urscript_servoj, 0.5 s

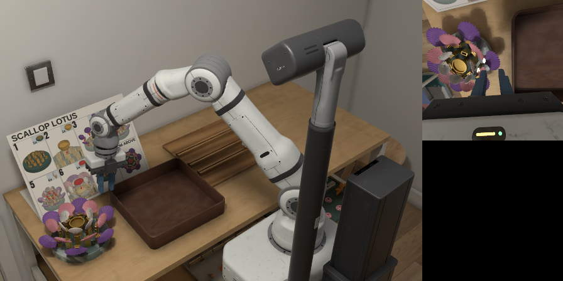R joints -31 36 93 11 49 29, 546 332 161, -3 15 -99, -8 -99 -15, 22. Torso joints 512. Base. Camera -575 844 1205, 62 -52 -59, -64 -77 0
servoj([-0.5444, 0.6255, 1.6222, 0.1923, 0.8530, 0.5012])
rq_move(203)
set_torso([0.512])
set_base([0.000, 0.000, 0.0000])

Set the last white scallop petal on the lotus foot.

servoj([-0.2930, 0.5331, 1.7948, 0.1628, 0.8551, 0.6507])
rq_move(175)
set_base([0.000, 0.000, 0.0001])
